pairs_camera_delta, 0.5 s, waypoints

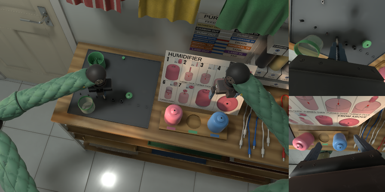R 355 -2 1217, 0 40 92, 100 -7 3, 104. L -209 -12 1366, 0 40 92, 100 -6 3, 6. Base. Camera 1330, 0 -39 -92

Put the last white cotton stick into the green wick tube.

R: position x=+0 y=+0 z=+0 | L: position x=-12 y=-76 z=-48 grip=-6 | base forward=+0 left=+0 turn_left=+0.0
